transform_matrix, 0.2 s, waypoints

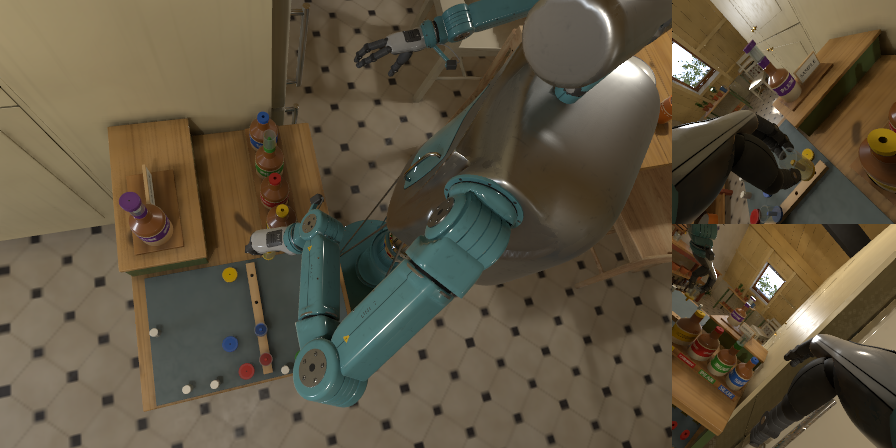R 354 -201 311, 33 34 -88, 62 63 48, 96, tips 15 -12 123, 21 106 124, 4 106 125. L 311 337 218, 0 0 -100, -80 -60 0, 25, tips 15 -27 124, 24 -67 126, 6 -66 125. Base. Camera 165 535 1194, 4 -33 -94, -83 -54 15
right matrix: -0.712 0.618 0.333 0.354 0.702 0.625 0.342 -0.201 0.003 0.477 -0.879 0.311; gripper: 0.096; thumb: 0.015 -0.012 0.123; index: 0.021 0.106 0.124; middle: 0.004 0.106 0.125
left matrix: 0.600 -0.800 -0.001 0.311 -0.800 -0.600 0.002 0.337 -0.002 0.000 -1.000 0.218; gripper: 0.025; thumb: 0.015 -0.027 0.124; index: 0.024 -0.067 0.126; middle: 0.006 -0.066 0.125
base: 0.000 0.000 0.000

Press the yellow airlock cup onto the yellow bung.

right matrix: -0.713 0.618 0.333 0.354 0.702 0.625 0.342 -0.201 0.003 0.477 -0.879 0.311
left matrix: 0.495 -0.869 -0.002 0.327 -0.869 -0.495 0.002 0.290 -0.003 0.001 -1.000 0.246; gripper: 0.010; thumb: 0.018 -0.052 0.115; index: 0.022 -0.052 0.121; middle: 0.005 -0.053 0.120
